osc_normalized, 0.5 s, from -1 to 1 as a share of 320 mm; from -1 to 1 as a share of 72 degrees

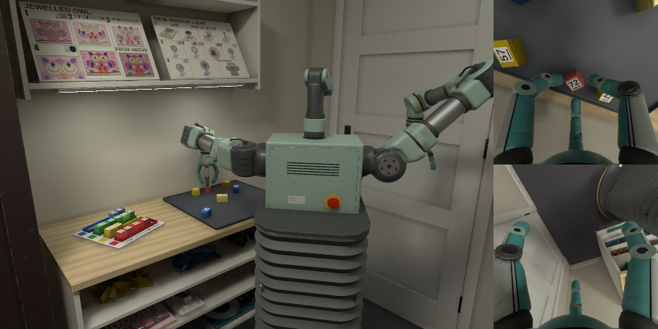R 347 -363 238, 0 0 -100, 0 100 0, 142, tips 0 -82 147, 71 41 147, -71 41 147. L 567 522 58, 0 0 -100, -96 -28 0, 45, tips 0 31 147, 26 -15 146, -26 -15 146. Base. Camera -1050 -6 584, 95 19 -25, 20 -98 -1

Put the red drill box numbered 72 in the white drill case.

[0.000, 0.000, 0.000, 0.000, 0.000, 0.000, -1.00, 0.000, 0.000, 0.000, 0.000, 0.000, 0.000, 0.000, 0.000, 0.000, 0.000, 0.002, -0.061, 0.000, 0.001, 0.004, 0.70, 0.000, -0.040, 0.000, -0.032, 0.019, 0.000, 0.033, 0.020, 0.000, 0.000, 0.000, 0.000]
